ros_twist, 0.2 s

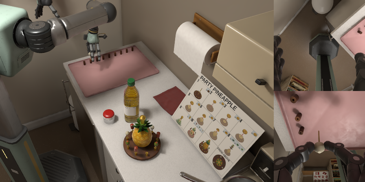R 540 -167 124, -19 15 -97, -61 -79 0, 15, tips 0 -18 144, 23 86 141, 0 15 146, -23 89 140. L 570 126 308, 0 0 -100, 0 -100 0, 126, tips 0 76 145, 23 -74 147, 0 -74 147, -23 -74 147. Base. Camera -685 -962 1113, 68 26 -68, 36 -93 0

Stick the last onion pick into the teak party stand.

right_twist: {linear: {x: -0.192, y: -0.144, z: 0.017}, angular: {x: 0.00, y: -0.05, z: -0.04}}
right_gripper: {position: 0.001}
right_thumb: {thumb_x: 0.000, thumb_y: 0.000, thumb_z: 0.000}
right_index: {index_x: 0.000, index_y: -0.018, index_z: 0.005}
right_middle: {middle_x: 0.000, middle_y: 0.000, middle_z: 0.000}
right_ring: {ring_x: 0.000, ring_y: 0.001, ring_z: -0.002}
left_twist: {linear: {x: -0.002, y: -0.007, z: 0.001}, angular: {x: 0.00, y: 0.00, z: 0.00}}
left_gripper: {position: 0.126}
left_thumb: {thumb_x: 0.000, thumb_y: 0.000, thumb_z: 0.000}
left_index: {index_x: 0.000, index_y: 0.000, index_z: 0.000}
left_middle: {middle_x: 0.000, middle_y: 0.000, middle_z: 0.000}
left_ring: {ring_x: 0.000, ring_y: 0.000, ring_z: 0.000}
cmd_vel: {linear: {x: 0.000, y: 0.000}, angular: {z: 0.00}}
